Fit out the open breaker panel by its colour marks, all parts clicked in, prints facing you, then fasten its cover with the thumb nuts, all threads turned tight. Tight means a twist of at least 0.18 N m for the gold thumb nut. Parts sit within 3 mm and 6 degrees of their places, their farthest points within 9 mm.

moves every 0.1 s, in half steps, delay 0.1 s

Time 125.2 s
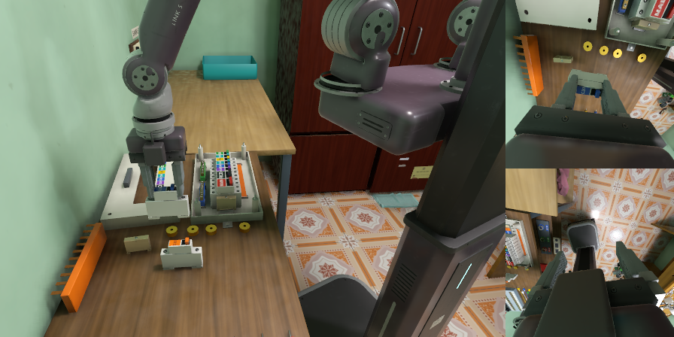C531 R583538505500600500589500546094e615439460 L458588373500600499599500511044e497473384

L527488606
L525490605500498500500
L525490605
L525490605
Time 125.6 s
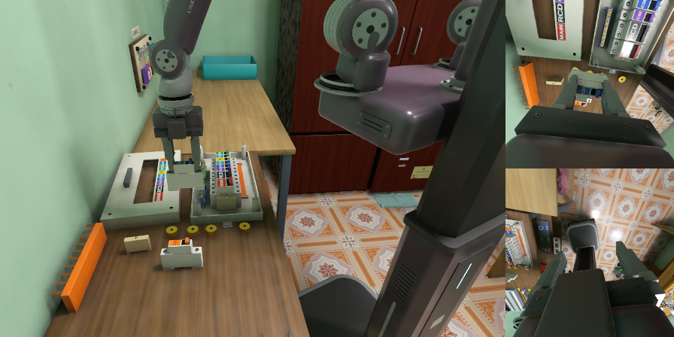C531 R583538505500600500589500546094e615439460 L463586395500600499599500512044e500470397

L525490605
L525488605
L524488606
L524490606
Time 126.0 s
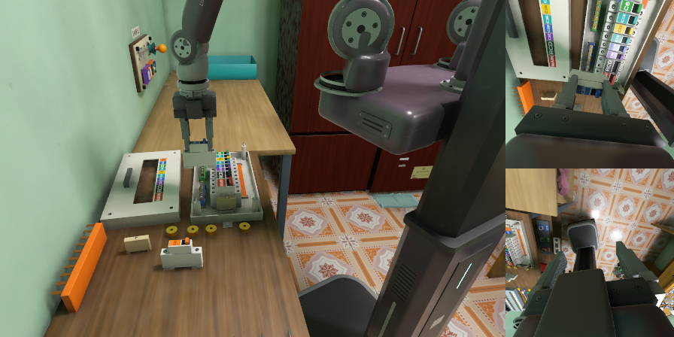C531 R583538505500600500589500546094e615439460 L467584417500600499599500512044e504468409

L524490606
L525490605
L525492605503498499500
L525502600
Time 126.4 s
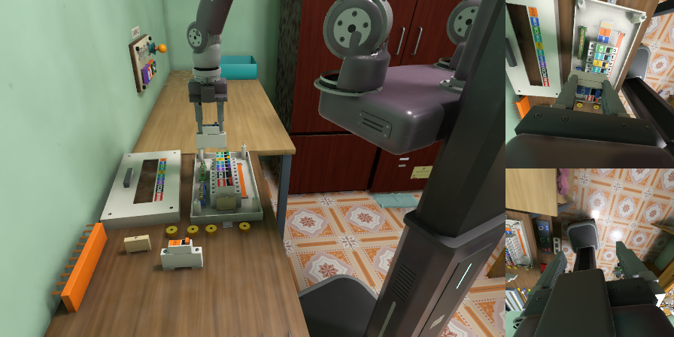C531 R583538505500600500589500546094e615439460 L472582440500600499599500512044e507469421

L521526584
L515554562
L508576535502500501500
L504586514
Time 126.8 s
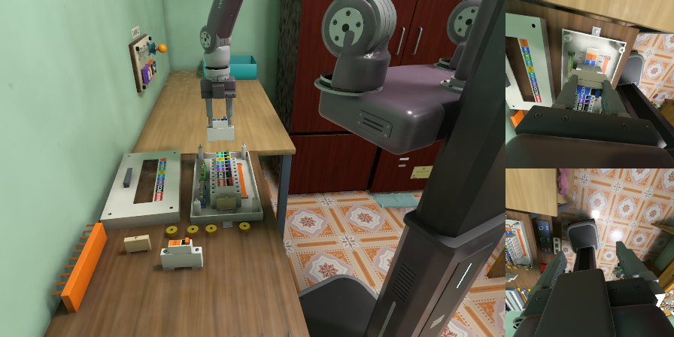C531 R583538505500600500589500546094e615439460 L476590456501600500599499513044e505478431

L503572502
L503552499
L503524499
L504506498
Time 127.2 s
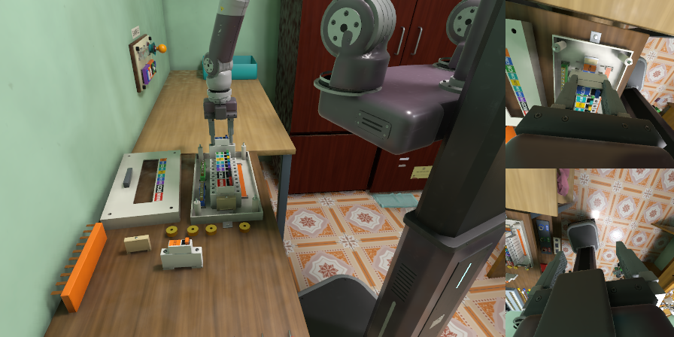C531 R583538505500600500589500546094e615439460 L476605457500600500599500513044e502487434

hold
L501498498
L501500498
L502506489
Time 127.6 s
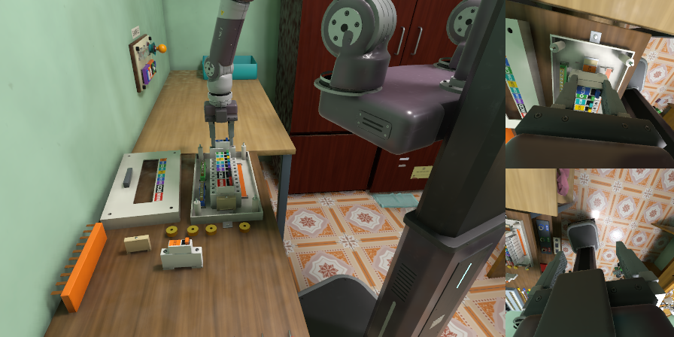C531 R583538505500600500589500546094e615439460 L476605457500600500599500513044e502487434

L504514481
L505522484
L502526492
L501524498
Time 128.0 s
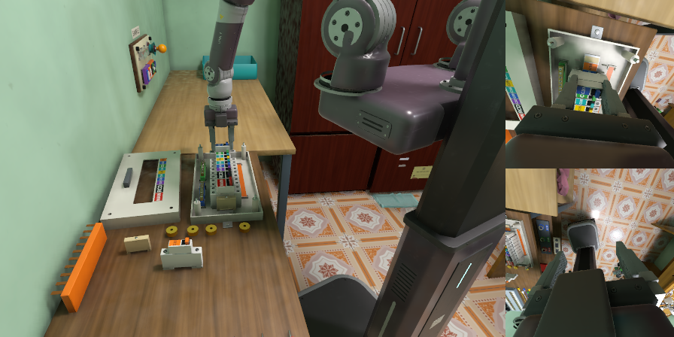C531 R583538505500600500589500546094e615439460 L476609454500600500599500513044e500491434

L501520498
L501518498
L501520498
L500522500
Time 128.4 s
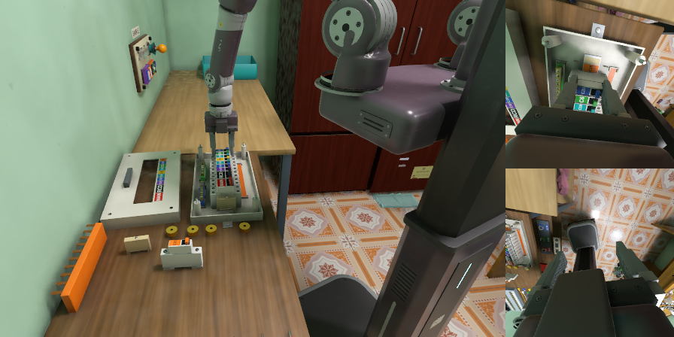C531 R584537504500600500589500546094e615439460 L476612454500600501599500513044e499493434

L500520500
L500514500
L500506500
L500500500
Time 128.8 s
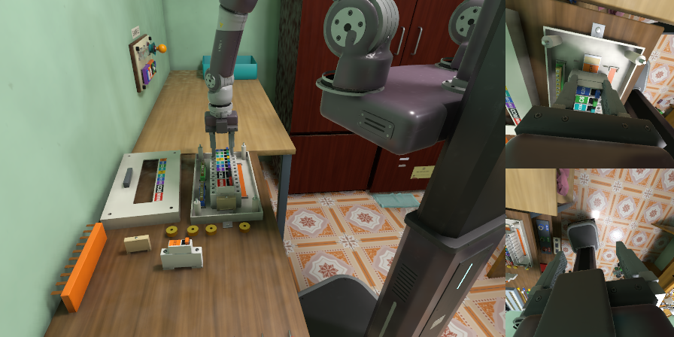C531 R584538505500600500589500546094e615439460 L476612454500600501599500513044e500492434

L500494500
L499492502
hold
hold
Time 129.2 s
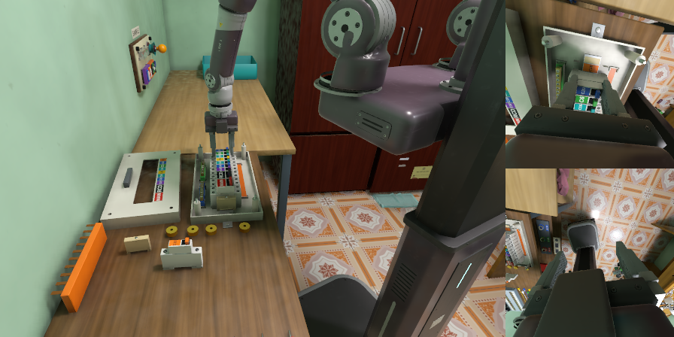C531 R583538505500600500589500546094e615439460 L476612454500600501599500513044e500492434

L499492502498500499514
hold
hold
hold
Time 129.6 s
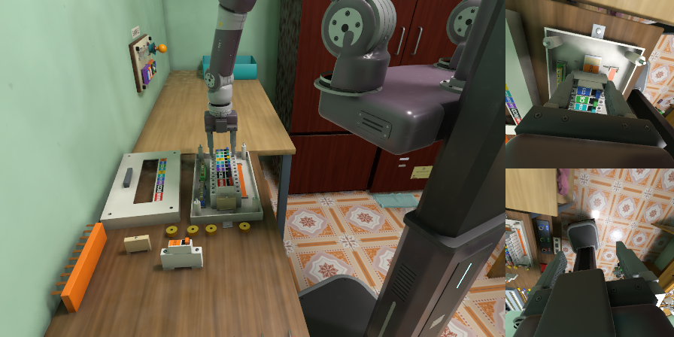C531 R583538505500600500589500546094e615439460 L476611454500600500599500512058e500492434

L503488495500500500500
L503470495
L501450482
L497436461
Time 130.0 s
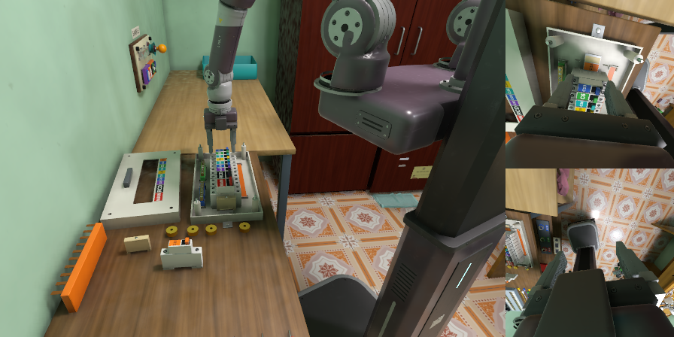C531 R583538505500600500589500546094e615439460 L476607454500600500599500512058e501486432

L493442436500500500510
L490460413e502462441
L489480399498502499500e495476437
L488494396e487490439
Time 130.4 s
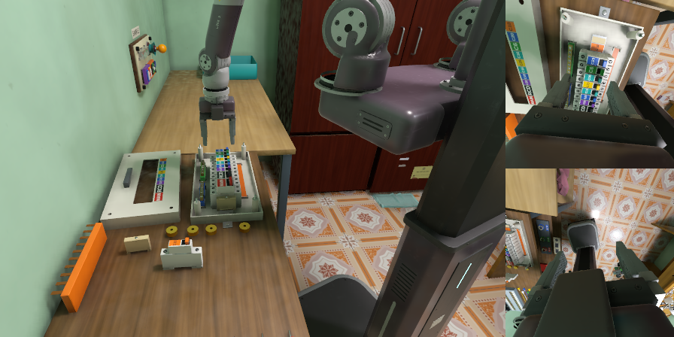C531 R583538505500600499589500546094e615439460 L474597439500600501599500512068e502478420

L488504396498502499500e484496440
L489508395
L489506395499502502500
L489506395
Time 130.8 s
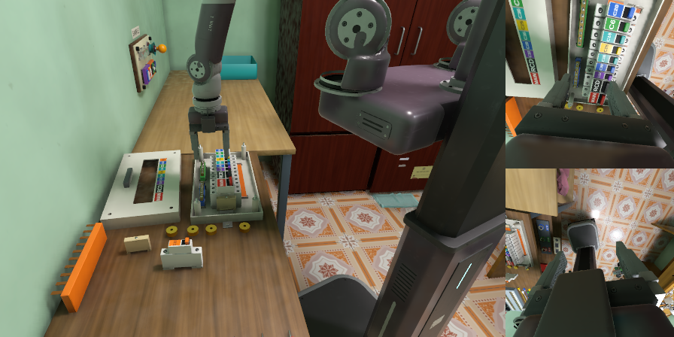C531 R583538505500600499589500546094e615439460 L471598417501600501599499511068e498477407

L489508395
L489508395498502499500
L488506396
L489506395
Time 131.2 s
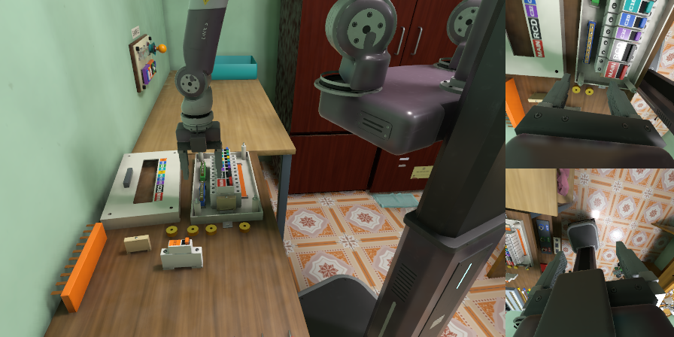C531 R583538505500600500589500546094e615439460 L468599395501600501600499510068e495479392

L489508395499502502500
L487508395
L489506399
L490506402497502501500
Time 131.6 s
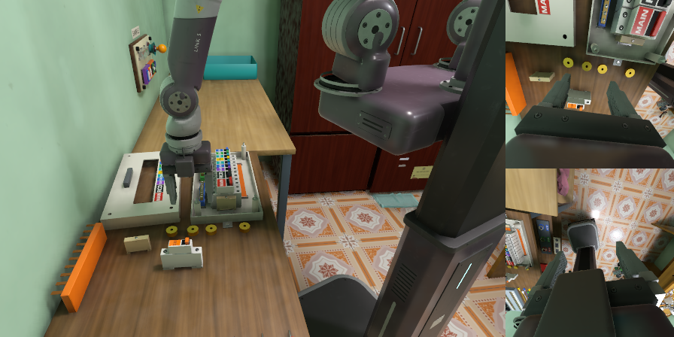C531 R583538505500600500589500546094e615439460 L466601373500600501600499509068e494482378

L492506417
L495504437
L497502461
L498500483
